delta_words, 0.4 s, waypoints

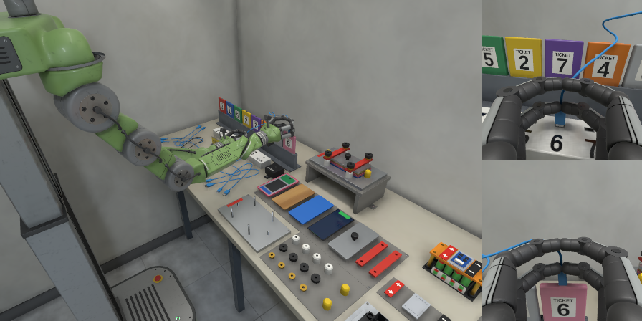R 180 540 1124, 80 -11 60, 60 1 -80, 0, tips 18 -6 130, 18 4 130, -18 7 131, -18 -8 131. L -15 666 1274, 75 -6 66, 66 -3 -75, 0, tips 18 6 131, 18 -4 131, -18 -8 132, -18 7 132. Base. Camera 1557, -3 54 84, 100 5 0

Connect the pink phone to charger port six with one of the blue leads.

R right 0 tipaway 0 open 1t500508494i500487492m500487491r500513492 L left 4 down 24 near 3 tipnear 1 tipleft 1t500491495i500514491m500515490r500485490 B500500500
